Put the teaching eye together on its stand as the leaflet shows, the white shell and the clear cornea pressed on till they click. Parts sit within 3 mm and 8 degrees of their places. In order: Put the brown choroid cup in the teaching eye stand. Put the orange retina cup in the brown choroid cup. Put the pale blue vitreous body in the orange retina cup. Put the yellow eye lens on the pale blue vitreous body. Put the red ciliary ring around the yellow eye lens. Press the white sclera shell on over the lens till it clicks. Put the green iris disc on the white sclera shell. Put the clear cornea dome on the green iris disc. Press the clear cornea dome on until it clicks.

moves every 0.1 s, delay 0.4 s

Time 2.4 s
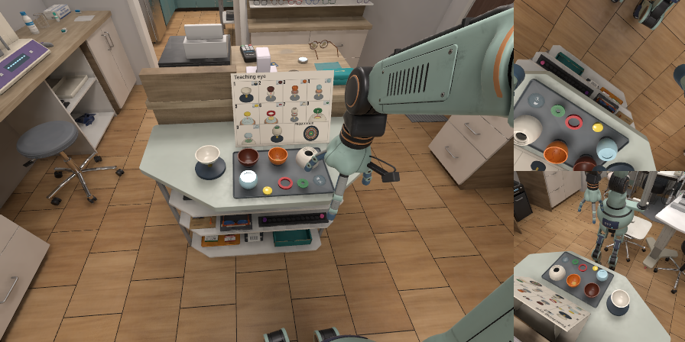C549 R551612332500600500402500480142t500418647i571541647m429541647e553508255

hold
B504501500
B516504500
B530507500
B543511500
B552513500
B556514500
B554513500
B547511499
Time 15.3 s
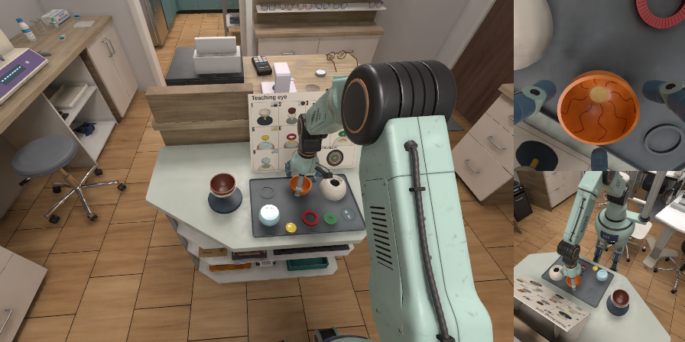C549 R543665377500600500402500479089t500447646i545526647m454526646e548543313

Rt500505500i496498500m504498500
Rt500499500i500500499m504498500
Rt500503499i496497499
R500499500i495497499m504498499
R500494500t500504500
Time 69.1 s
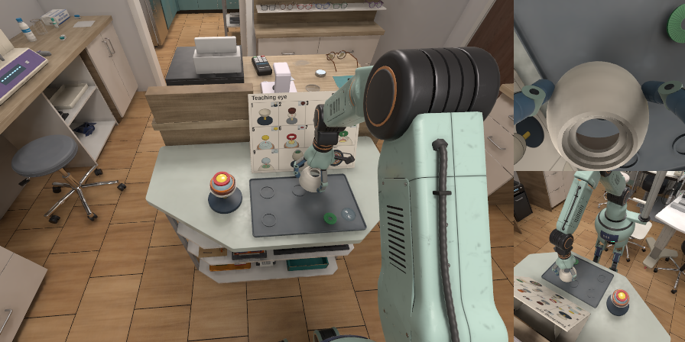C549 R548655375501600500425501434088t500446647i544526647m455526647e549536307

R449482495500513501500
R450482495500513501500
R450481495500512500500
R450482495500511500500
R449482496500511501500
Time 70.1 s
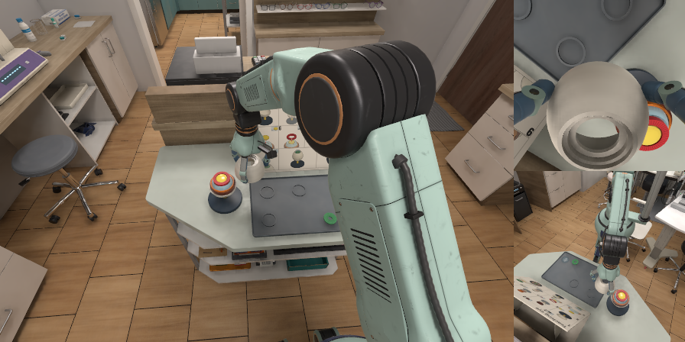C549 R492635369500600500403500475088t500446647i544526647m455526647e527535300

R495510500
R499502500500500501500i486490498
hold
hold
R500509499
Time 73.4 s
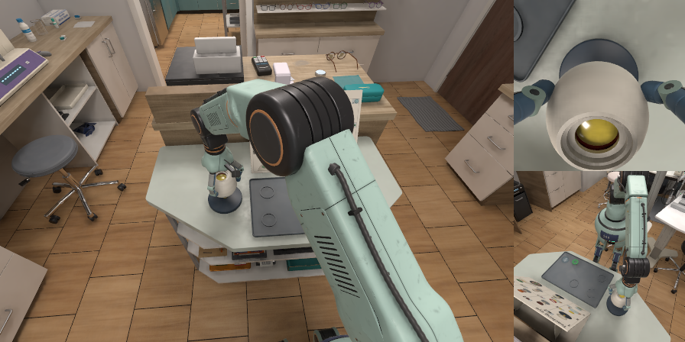C549 R474652368500600500402500480086t500447646i543525646m456526646e517546306

R500509500
R500503500
R500499500
R500496500
R500496500
hold
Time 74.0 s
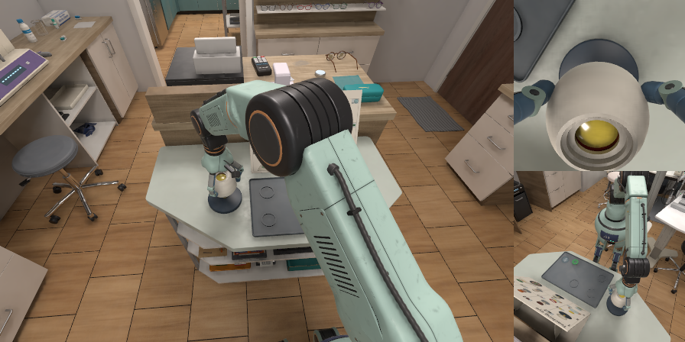C549 R474652367500600500402500480086t500447646i543525646m456526646e517546305

hold
Rt500529495i464479489m533481492
Rt500515502i478487499m522487499
Rt500494505i498499504m501499504
Rt500477502i518510503m483510502
Rt500473498i524514499m477513499
hold
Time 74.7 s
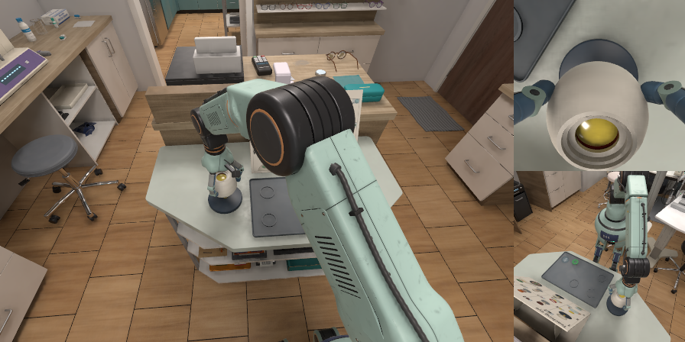C549 R475652367500600500402500480086t500447646i543525646m456526647e517546305

Ri513508496m487507496
hold
Rt500499499
R500498500t500504500i496498500m503498500
R500484500t500513500i490494500m511494500
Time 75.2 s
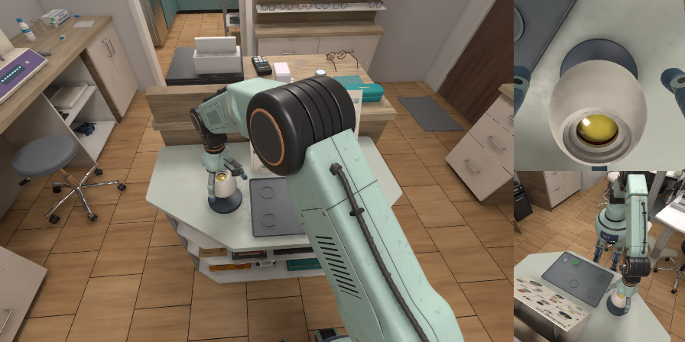C549 R475651367500600500402500480139t500419648i566538648m434538648e517545305

R501468500i490494500
R509459498t500509499i491495499m509495499
R520458495500501500500t500506499i491495499m510495499
R534473492500504500500t500505500i490495500m510494500
R545492489500506500500t500506500i489494500m511494500
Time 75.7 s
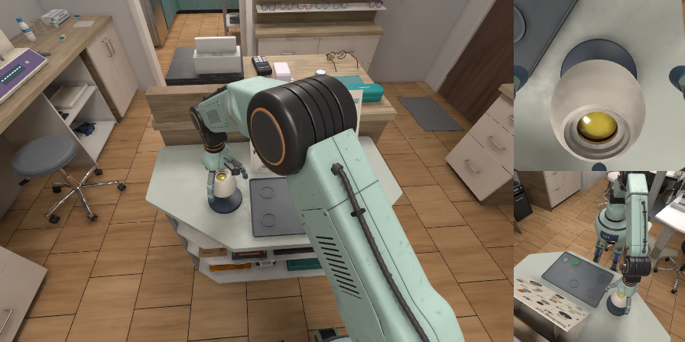C549 R475646367500600500402500480128t500427647i563536647m438536647e519542303

R550505488499508500500t500507500i489494500m511493500
R550510488499510500500t500508500i490494500m511494500
R550512488500511499500t500508500i490494497m511494496
R551512488500511499500t500508500i490494493m510494492
R550512488499512499500t500509500i489494489m509495491
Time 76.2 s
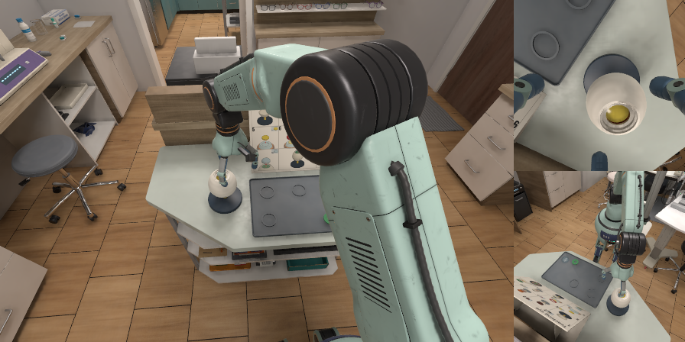C549 R491633363499600501401500486098t500438647i548528647m453527646e531529295

R550512488499512500500t500510499i495497494m504497494
R551512488500512500500t500512493i496498494m503498494
R550512488500512499500t500512490m502499497
R550512488500512499500t500510492i498499499m502499499
R550512488500512499500t500510498i490494495m510494495
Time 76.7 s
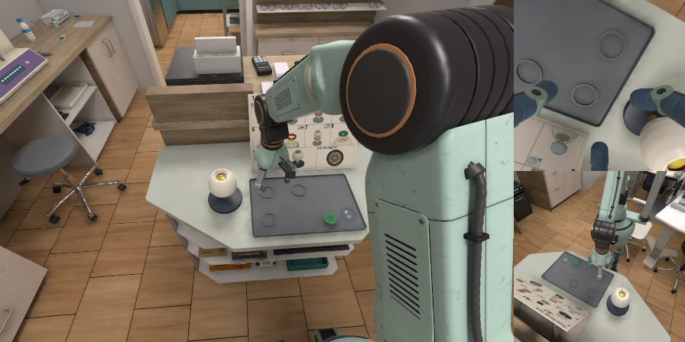C549 R519639357499600500400499508063t500452647i531518638m469518638e542523291

R550513488500511499500t500499501i500500499m500500499
R548516488500510499500t500500497i501501500m499501500
R542525490500509499500t500498497i505503502m495503502
R535534492500508500500
R522537495500505500500t500500498
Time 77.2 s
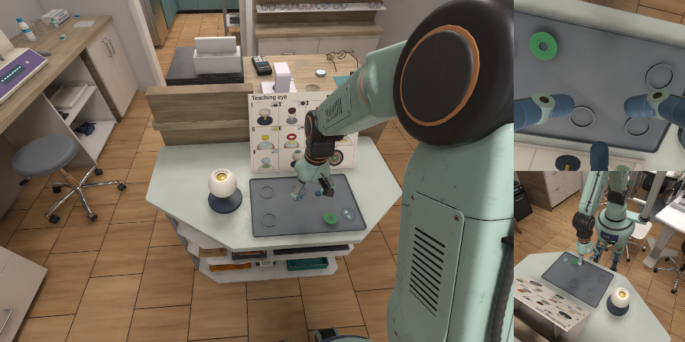C549 R547646350499600500405499530041t500469638i524514632m476514632e552521290

R511534497500502499500
R504521498t500500499
R501507499
hold
R499500500
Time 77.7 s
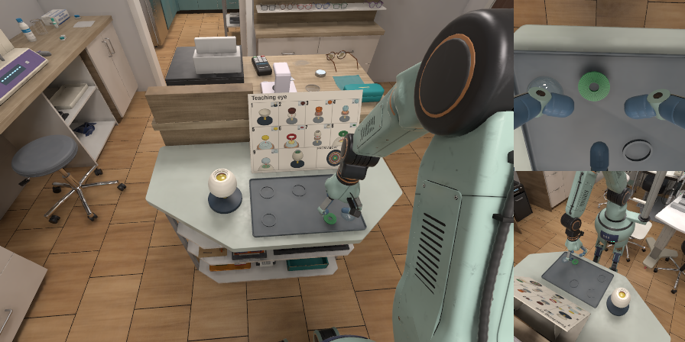C549 R565662346499600500410499543049t500467634i528517634m472516634e559528299

R499501501
R500508501
R500516501
R500519500
R500517500
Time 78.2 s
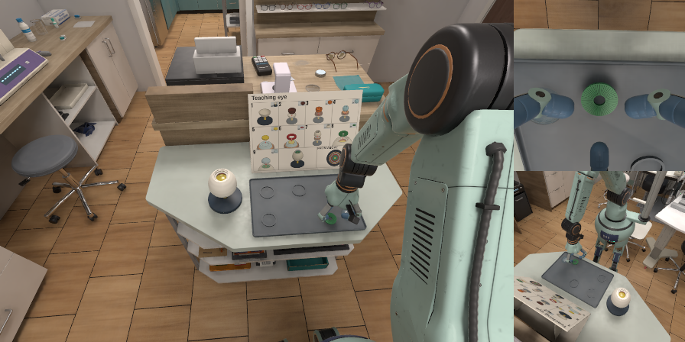C549 R566666346500600500410500543049t500467634i528517634m472516634e559529300

R500513500
R500508500
R500504500
hold
hold
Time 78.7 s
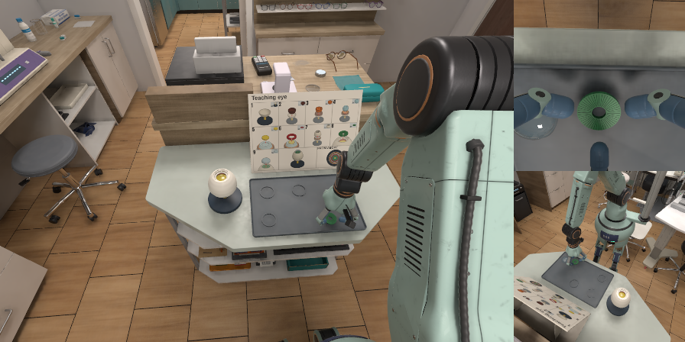C549 R566674346500600500410500543049t500467634i528517634m472516634e559535306

Rt500505499i496497499m504498499
hold
hold
Ri495497499m505497499
Ri495497500
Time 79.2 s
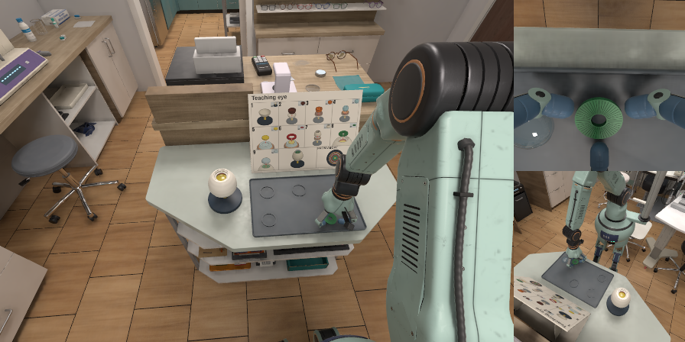C549 R566676346500600500410500543048t500468634i528516634m472516634e559536307

Rt500505500i495497500m504497500
Rt500506500i495498500m504497500
Rt500501499i498499499m501499499
Rt500502498i496497497m504497497
hold
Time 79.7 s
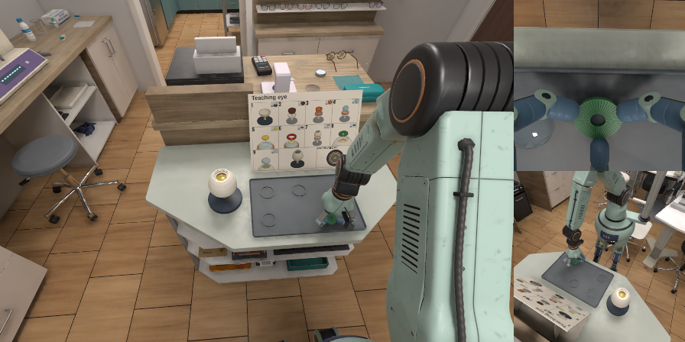C549 R566675346500600500410500543035t500472633i521512633m478513633e559535307

R500500500
R501497500m504498498
R501493500
R500486500
R499479500
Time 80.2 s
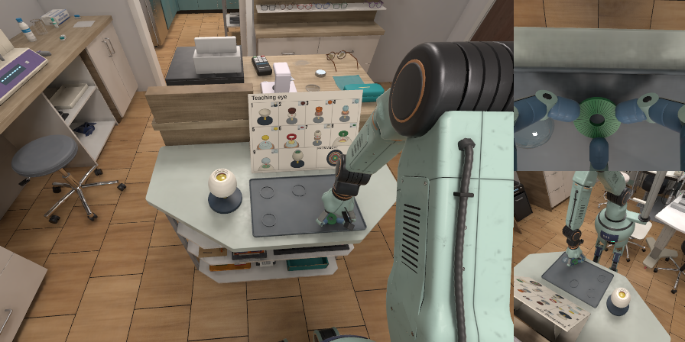C549 R566675346500600500410500543035t500473633i521512633m478512633e559535307

R494469501
R487461503
R476462506499497500500
R465468509499494500500
R457476511500492500500
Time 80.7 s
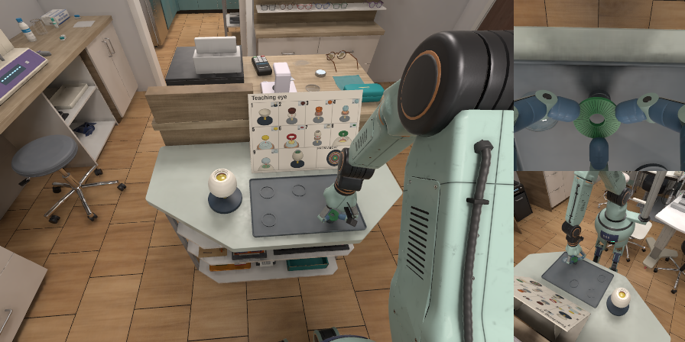C549 R565666346500600501410500543035t500473633i521512633m478512633e558529300

R453483512500490500500
R452486512500488501500
R451487511500487501500
R450487511500487501500
R450487512499487500500
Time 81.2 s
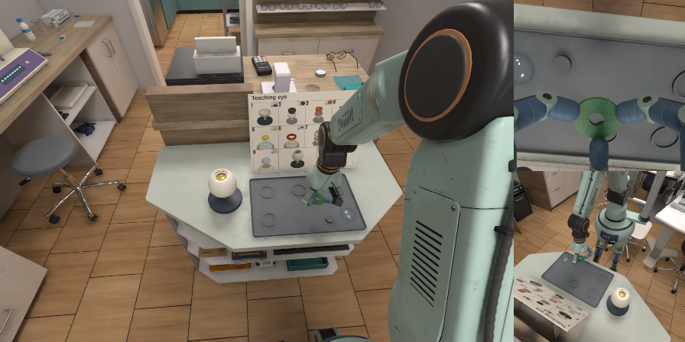C549 R546650351501600500405500532035t500473633i521512633m478512633e550523292

R451486512500486500500i497497498m505499498
R452487512500486501500
R452487512500487501500
R451487512500488501500
R450487512500489501500
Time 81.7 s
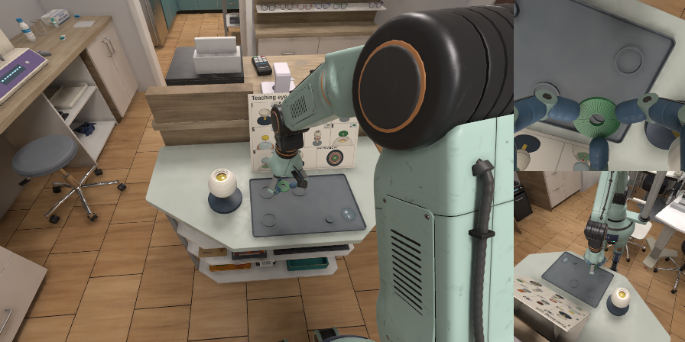C549 R518642357501600500400501507035t500473633i521512633m478512633e540525293

R451488512500490501500
R451491512500492500500
R453497511500494500500
R464511509
R478522506
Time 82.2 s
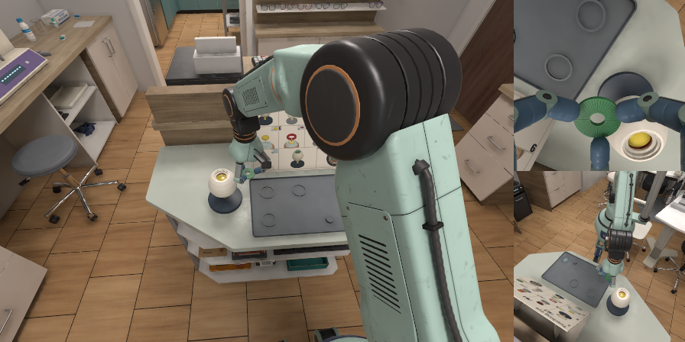C549 R491635363500600500401500485035t500473633i521512633m479513633e529531297

R491517502
R498506500
R500500500
hold
R500501500
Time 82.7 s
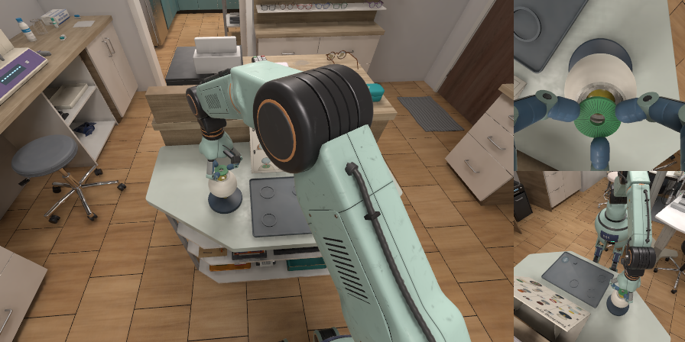C549 R475640367501600499402501479035t500473633i521512633m479513633e519541302

R500505500
R499510499
R499511499
R500508500
R500504500
hold
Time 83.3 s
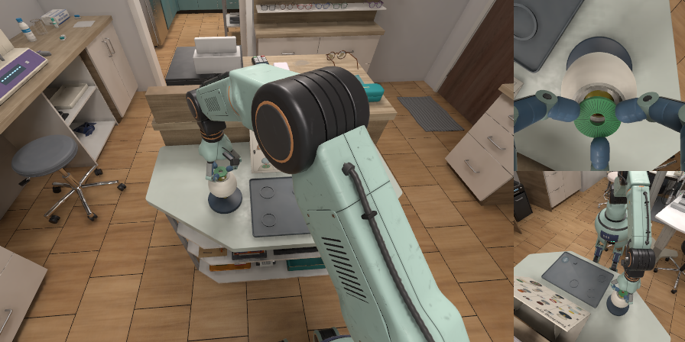C549 R475641367500600500402500480035t500473633i521512633m479513633e519542303

R500500500
hold
Ri496498498m503498498
Rt500501499i499499499m501499499
Rt500499500i501500500m499500500
Rt500497500i503502500m497502500
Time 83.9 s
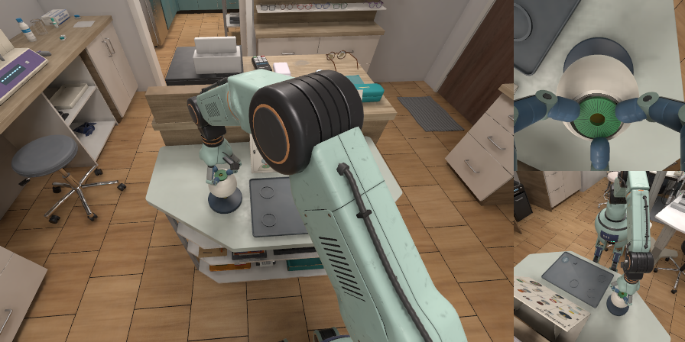C549 R475644367500600500402500480035t500473633i521512633m479513633e518543303

Rt500495500i505503500m495503500
Ri506504500m495503500
Rt500498500m496502500
Ri503502500
R500499500
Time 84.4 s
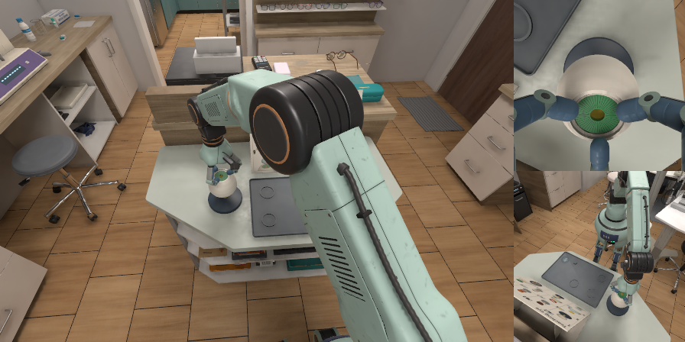C549 R475644367500600500402500480041t500470633i524513633m476514633e518543303

R500491500
R500482500
R500485500i499500500
R500494500
hold
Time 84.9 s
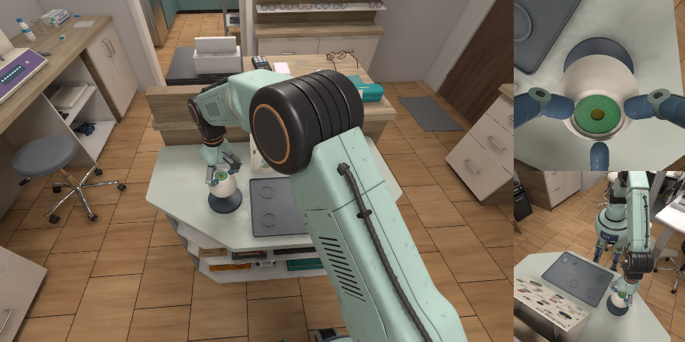C549 R475643367500600500402500480048t500468633i528516633m472516633e519542303

hold
Rt500499501i501501501m499500501
Rt500490509i510505509m490505509
Rt500472515i525514515m475514515
Rt500461512i532518513m468519513
Rt500467504i528516505m472516505
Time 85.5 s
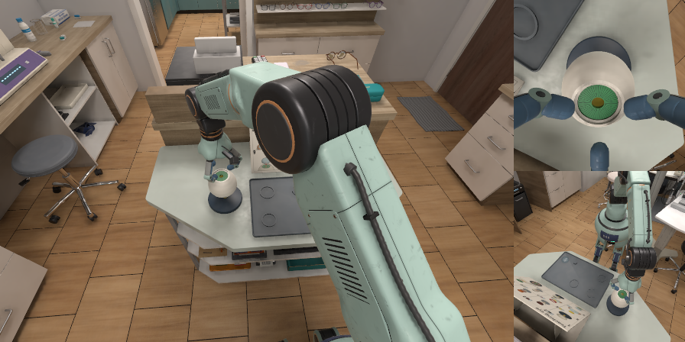C549 R475639367500600500402500480048t500468633i527516633m472516633e519541302

Rt500478499i520512499m480512499
hold
Rm495503499
hold
R503493499t500511500i491495500m509494500
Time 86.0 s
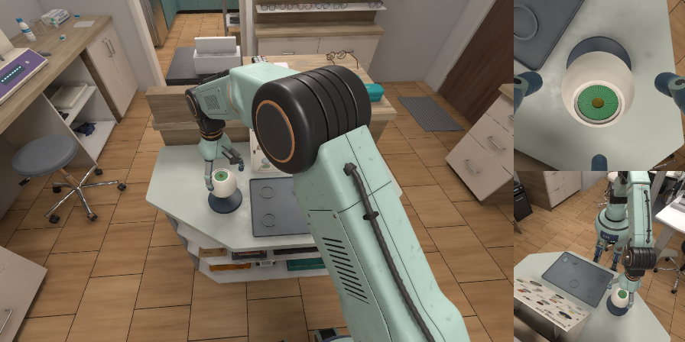C549 R475639367500600500402500480131t500425648i563536648m436537648e519541302

R509478498t500513500i490494500m511494500
R521474497t500510499i491495499m509495499
R538486494500502500500t500506499i492495499m509495499
R549501492500505500500t500505500i491494500m510494500
R552510492500510500500t500505500i490494500m510494500
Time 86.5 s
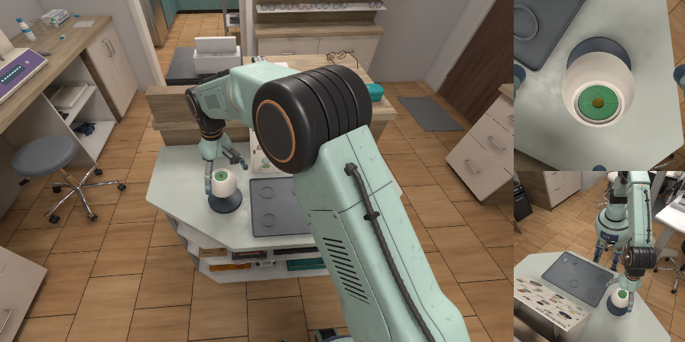C549 R476636367500600500402500480134t500425648i565538648m435538648e521538300

R550515492500514500500t500506500i490494500m510494500
R548516492500517499500t500507500i490494500m510494500
R546515493500518499500t500508500i490494500m510494500
R543514494500518500500t500508500i490494500m510494500
R541513494500519500500t500509500i490494500m510494500
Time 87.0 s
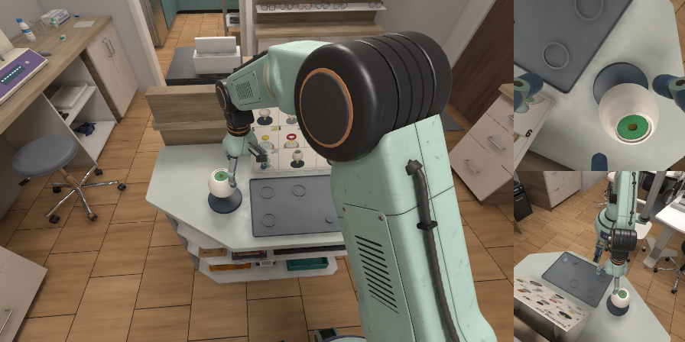C549 R498634363499600500400499491104t500436647i551529647m450529647e533528295

R539512494499519499500t500509500i496498500m504498500
R538512494499518499500t500509500i496498500m504498500
R538512494500518500500t500511500i497499500
R538512494500519500500t500502499i494497499m506497499
R538512494500519499500t500503500i499499500m501499500
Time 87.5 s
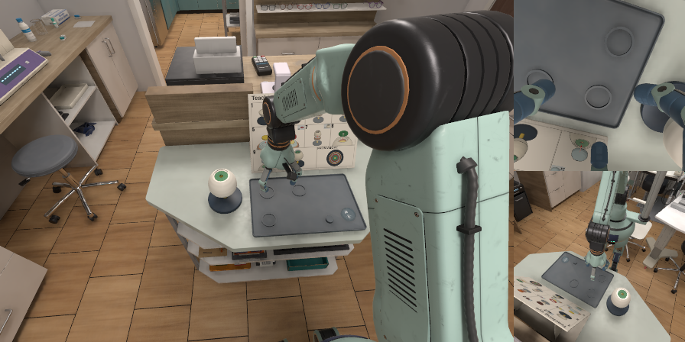C549 R523642360499600500403499525072t500449647i536520647m465520647e542526294

R538513494500518499500t500503499i497498499m503498499
R540513493500518500500t500506499i495497499m505497499
R542514493500518500500t500502500i501501500m498501500
R545514493500518499500m497502501
R547516492500518499500
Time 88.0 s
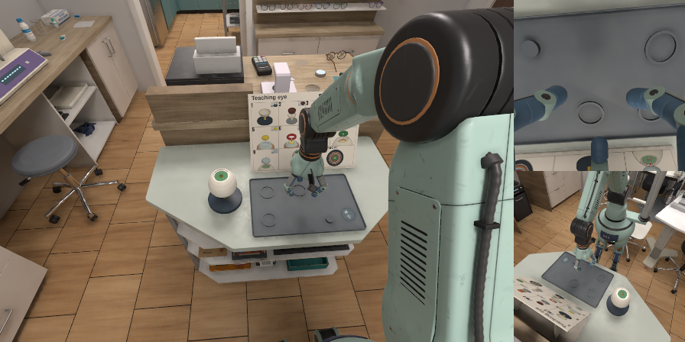C549 R543649357500600500418500557060t500459647i532518646m469518646e550525295

R548517492500516499500
R546518493500512499500
R538519494500507500500
R525515496
R511508498
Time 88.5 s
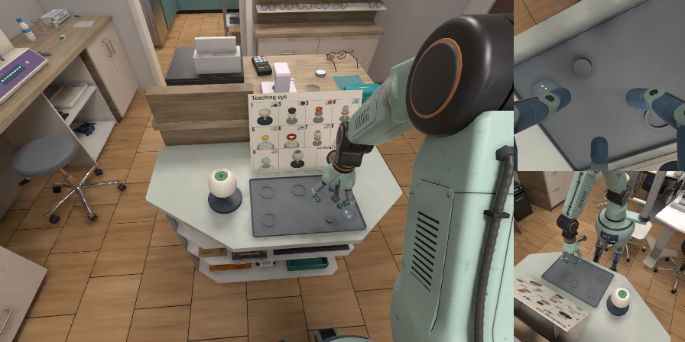C549 R568657353499600500442500581059t500462646i532519646m468519647e561528299

R503502499500500499500
R500500500
hold
R500504500
R502513500
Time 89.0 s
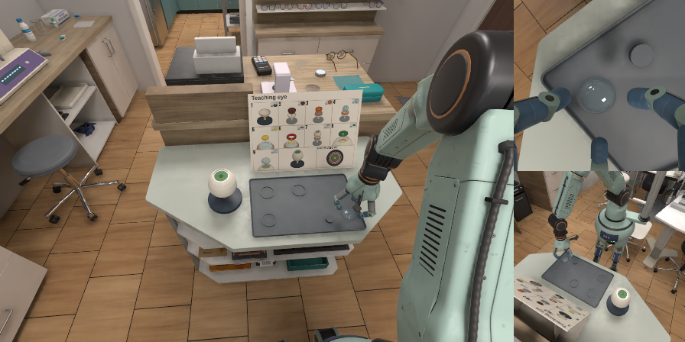C549 R582664350499600500449500586059t500462646i532519646m468519647e567532302

R503519501
R503519501
R501516501
R500512500
R500507500
